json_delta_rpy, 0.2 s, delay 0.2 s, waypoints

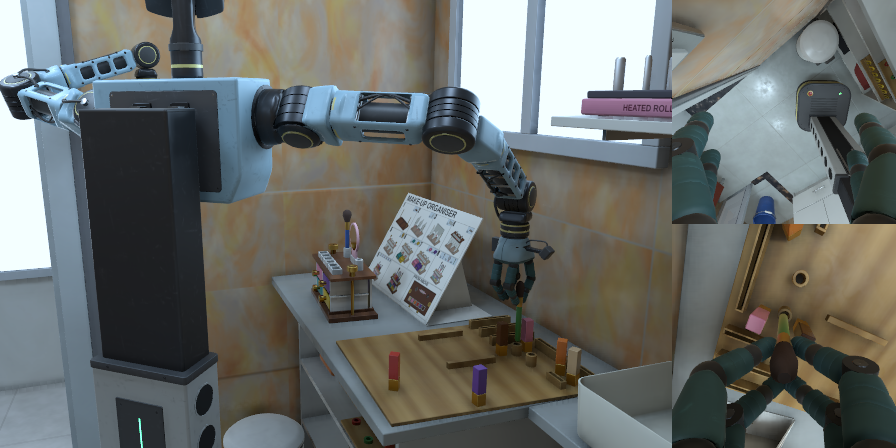R 319 -613 138, 0 -1 -100, -86 51 -1, 8, tips 18 -12 130, 19 12 131, -19 6 131, -19 -5 131. L 353 334 451, 0 0 -100, 0 -100 0, 112, tips 19 66 131, 19 -66 131, -19 -66 131, -19 66 131. Base. Camera -952 -696 568, 91 35 -21, 36 -93 -1

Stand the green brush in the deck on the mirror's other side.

{"right": {"position": {"x": 5.8, "y": 22.7, "z": 53.2}, "rotation": {"roll": 0.6, "pitch": 0.4, "yaw": 0.4}, "grip": 0.00, "thumb": {"thumb_x": 0.0, "thumb_y": 7.2, "thumb_z": -3.1}, "index": {"index_x": 0.0, "index_y": -12.8, "index_z": -5.1}, "middle": {"middle_x": 0.0, "middle_y": -12.9, "middle_z": -6.2}, "ring": {"ring_x": 0.0, "ring_y": 12.9, "ring_z": -6.2}}, "left": {"position": {"x": -0.3, "y": 0.1, "z": 0.1}, "rotation": {"roll": -0.1, "pitch": -0.1, "yaw": 0.0}}, "base": {"forward": 0.1, "left": -0.1, "turn_left": 0.0}}
